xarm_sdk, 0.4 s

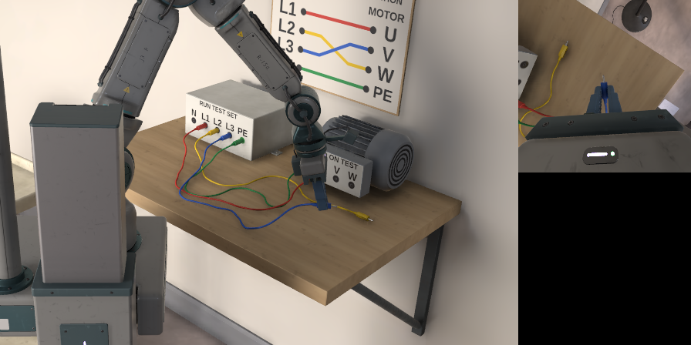R 163 -461 85, -5 -26 -96, -98 18 0, 11. Base. Camera -1280 -162 863, 89 -10 -44, -8 -100 5
arm.set_servo_cartesian([162.9, -460.5, 84.6, -179.9, -15.5, -100.6])
arm.set_gripper_position(84)
base.move(0.0, 0.0, 0.0)

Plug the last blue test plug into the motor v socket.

arm.set_servo_cartesian([215.6, -465.5, 88.7, -179.8, -15.3, -83.8])
arm.set_gripper_position(0)
base.move(-0.1, 0.0, 0.0)
